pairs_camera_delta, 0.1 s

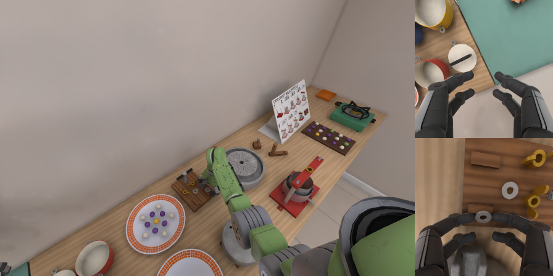R 11 258 923, -11 71 70, -77 -50 39, 27, tips 18 -22 131, 18 21 131, -18 21 130, -18 -21 130. L -624 415 514, 0 73 68, -97 16 -17, 36, tips 19 26 147, 18 -26 146, -18 -25 146, -18 25 146. Base. Camera 845, 0 -72 -69

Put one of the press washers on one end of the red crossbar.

R: position x=+0 y=+0 z=+0 grip=-7 thumb thumb_x=+0 thumb_y=+3 thumb_z=+0 index index_x=+0 index_y=-5 index_z=+0 middle middle_x=+0 middle_y=-5 middle_z=+0 ring ring_x=+0 ring_y=+5 ring_z=+0 | L: position x=+0 y=+0 z=+0 rotation rx=+0.0 ry=-0.1 rz=+0.1 thumb thumb_x=+0 thumb_y=+0 thumb_z=+0 index index_x=+0 index_y=-1 index_z=+0 middle middle_x=+0 middle_y=+0 middle_z=+0 ring ring_x=+0 ring_y=+0 ring_z=+0 | base forward=+0 left=+0 turn_left=+0.0
